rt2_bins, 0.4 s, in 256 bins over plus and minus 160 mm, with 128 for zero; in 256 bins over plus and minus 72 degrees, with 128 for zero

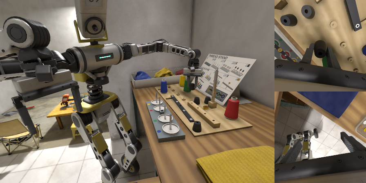R 310 -347 1037, 0 0 -100, 0 -100 0, 110. L 443 431 898, 0 1 -100, -100 0 0, 34. Base. Camera 681 -445 1208, -60 72 -35, 79 61 -9

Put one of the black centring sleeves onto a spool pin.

0 128 128 128 128 128 128 0 85 75 140 128 128 126 197 128 128 128
